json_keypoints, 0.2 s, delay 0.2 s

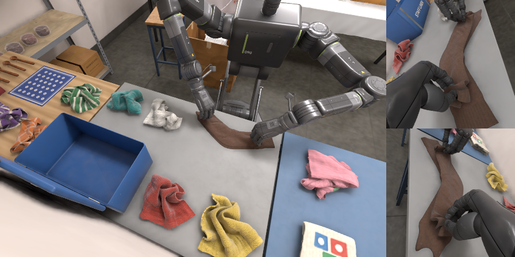R 429 -178 822, 0 0 -100, 66 75 0, 0, tips 16 44 122, 21 57 126, 4 55 124, -13 52 122, -27 54 109. L 501 74 821, 0 0 -100, -26 97 0, 0, tips 17 -46 121, 21 -61 126, 5 -58 125, -13 -54 122, -28 -56 109. Base. Camera 964 -108 1514, -53 -14 -84, -25 97 0
{"right": {"points": [429.1, -178.1, 941.5, 422.2, -185.3, 821.5, 435.4, -170.3, 821.5], "thumb": [15.8, 44.2, 122.0], "index": [20.9, 57.5, 125.6], "middle": [3.7, 54.9, 124.2], "ring": [-12.6, 51.5, 121.9], "little": [-27.0, 53.7, 109.0]}, "left": {"points": [501.4, 73.8, 941.3, 498.7, 83.5, 821.3, 503.9, 64.2, 821.3], "thumb": [16.8, -46.1, 120.9], "index": [21.2, -61.3, 125.7], "middle": [4.6, -58.4, 124.7], "ring": [-12.7, -54.5, 122.0], "little": [-27.9, -56.3, 109.2]}, "base": [0.0, 0.0, 0.000]}

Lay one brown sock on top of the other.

{"right": {"points": [428.2, -178.6, 925.8, 421.5, -185.8, 805.8, 434.7, -170.8, 805.8], "thumb": [17.0, 58.0, 115.9], "index": [20.1, 44.4, 120.5], "middle": [4.3, 52.8, 122.8], "ring": [-12.6, 52.1, 121.8], "little": [-27.1, 53.6, 109.0]}, "left": {"points": [500.4, 77.2, 925.8, 497.9, 87.0, 805.8, 503.1, 67.7, 805.8], "thumb": [19.4, -69.3, 107.8], "index": [19.9, -40.8, 117.6], "middle": [4.9, -49.7, 120.7], "ring": [-12.7, -54.4, 122.0], "little": [-27.8, -56.2, 109.2]}, "base": [0.0, -0.2, 0.000]}
